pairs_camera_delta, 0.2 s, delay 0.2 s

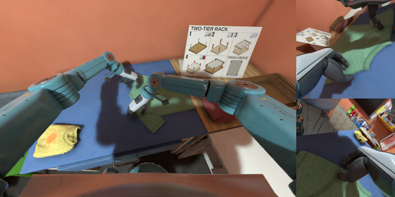R -52 83 575, 0 57 82, -91 33 -24, 30, tips 16 24 125, 21 69 125, 4 69 125. L -93 -75 686, 5 57 82, -100 9 0, 29, tips 15 -24 125, 21 -69 125, 4 -68 125. Base. Head 0 55. Camera 1314, 0 -58 -82

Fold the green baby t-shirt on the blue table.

R: position x=+4 y=+0 z=+4 rotation rx=+0.0 ry=+0.1 rz=+0.0 grip=-19 thumb thumb_x=+0 thumb_y=+11 thumb_z=-3 index index_x=+0 index_y=-8 index_z=-1 middle middle_x=+0 middle_y=-6 middle_z=-1 | L: position x=+4 y=+1 z=+3 rotation rx=+0.0 ry=-0.1 rz=+0.1 grip=-24 thumb thumb_x=+1 thumb_y=-20 thumb_z=-6 index index_x=-1 index_y=+13 index_z=-4 middle middle_x=+0 middle_y=+6 middle_z=-2 | base forward=+0 left=+0 turn_left=+0.0 | head pan=-0.1 tilt=+0.0
